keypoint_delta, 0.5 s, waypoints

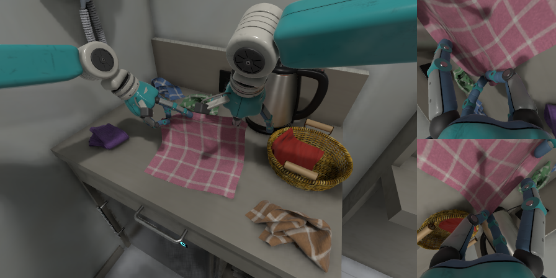R 69 271 377, 2 90 44, 35 -41 84, 0, tips 0 -2 125, 76 0 122, 0 6 127, -75 0 122. L -112 320 446, 53 82 24, -18 38 -91, 0, tips 0 6 120, 76 0 122, 0 -6 119, -75 0 121. Base. Head 13 41. Camera 533, 0 66 75, 100 0 0

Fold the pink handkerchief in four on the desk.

R499517472501497505499496506t500521485i500500500m500468477r500500500 L501513483500500502503498500t500490494i500500500m500515490r500500500 B500500500 E501500
